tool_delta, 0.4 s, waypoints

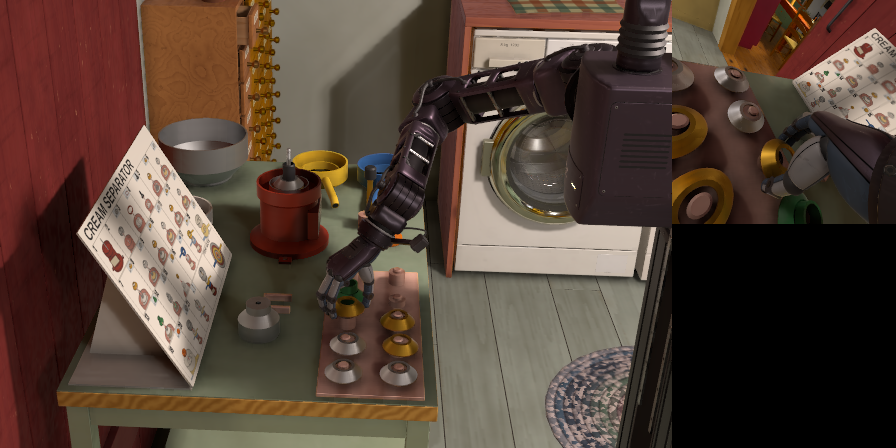R 34 855 1378, -1 100 0, -89 -1 -46, 52, tips 13 7 105, 20 71 106, 5 73 105, -8 33 52, -17 33 46. Base. Camera 892, 1 45 89, 100 -2 0

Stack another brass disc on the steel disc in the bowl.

R435492445500500500486t501508499i499496500m500496500r500500497l500500498 B500501500
